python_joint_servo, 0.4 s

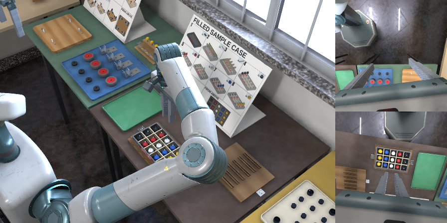R joints 129 36 -100 101 -57 97 -107, 530 -176 156, 0 0 -100, 14 99 0, 24. L joints 14 136 6 98 138 -102 10, 352 505 276, 0 0 -100, 0 100 0, 128. Torso joints 378. Base. Camera -54 -776 1093, 47 49 -74, 71 -70 -1
right.servo_j([2.243, 0.628, -1.742, 1.767, -1.002, 1.690, -1.875])
right.gripper.move(0.024)
left.servo_j([0.245, 2.365, 0.100, 1.706, 2.413, -1.786, 0.170])
left.gripper.move(0.128)
torso.move(0.378)
base.move(0.000, 0.000, 0.000)

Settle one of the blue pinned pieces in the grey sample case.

finish()
